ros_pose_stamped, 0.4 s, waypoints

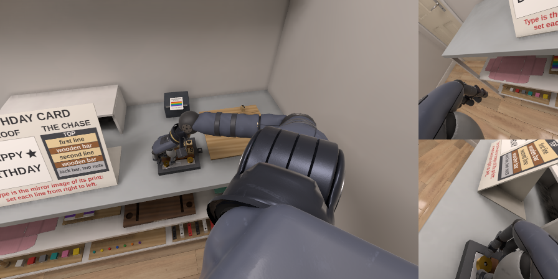R 447 -366 35, -1 1 -100, 87 49 0, 10, tips 15 30 124, 16 65 125, 7 45 64, -10 41 58, -21 41 52. L 611 228 99, 0 0 -100, -100 0 0, 96, tips 15 12 123, 21 -106 124, 4 -106 125, -13 -107 122, -28 -104 102. Base. Head -60 48. Camera 89 -69 656, 33 -58 -75, -87 -50 0
right_pose: {position: {x: 0.4473, y: -0.3657, z: 0.0348}, orientation: {x: -0.506, y: -0.862, z: -0.001, w: 0.005}}
right_gripper: {position: 0.0096}
right_thumb: {thumb_x: 0.0148, thumb_y: 0.0302, thumb_z: 0.1238}
right_index: {index_x: 0.0156, index_y: 0.0650, index_z: 0.1252}
right_middle: {middle_x: 0.0068, middle_y: 0.0445, middle_z: 0.0641}
right_ring: {ring_x: -0.0101, ring_y: 0.0408, ring_z: 0.0575}
right_little: {little_x: -0.0215, little_y: 0.0405, little_z: 0.0523}
left_pose: {position: {x: 0.6111, y: 0.2275, z: 0.0993}, orientation: {x: 0.707, y: -0.707, z: 0.000, w: 0.000}}
left_gripper: {position: 0.0960}
left_thumb: {thumb_x: 0.0151, thumb_y: 0.0120, thumb_z: 0.1231}
left_index: {index_x: 0.0211, index_y: -0.1056, index_z: 0.1242}
left_middle: {middle_x: 0.0040, middle_y: -0.1062, middle_z: 0.1253}
left_ring: {ring_x: -0.0126, ring_y: -0.1069, ring_z: 0.1215}
left_little: {little_x: -0.0282, little_y: -0.1044, little_z: 0.1022}
base: {forward: 0.0000, left: 0.0000, turn_left: 0.000}
head: {pan: -1.053, tilt: 0.842}

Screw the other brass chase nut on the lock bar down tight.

right_pose: {position: {x: 0.4477, y: -0.3670, z: 0.0351}, orientation: {x: -0.791, y: -0.612, z: 0.000, w: 0.002}}
right_gripper: {position: 0.0000}
right_thumb: {thumb_x: 0.0166, thumb_y: 0.0369, thumb_z: 0.1222}
right_index: {index_x: 0.0156, index_y: 0.0571, index_z: 0.1232}
right_middle: {middle_x: 0.0068, middle_y: 0.0446, middle_z: 0.0639}
right_ring: {ring_x: -0.0100, ring_y: 0.0427, ring_z: 0.0566}
right_little: {little_x: -0.0214, little_y: 0.0414, little_z: 0.0513}
left_pose: {position: {x: 0.6109, y: 0.2275, z: 0.0993}, orientation: {x: 0.707, y: -0.707, z: 0.000, w: 0.000}}
base: {forward: 0.0000, left: -0.0001, turn_left: 0.000}
head: {pan: -1.051, tilt: 0.842}
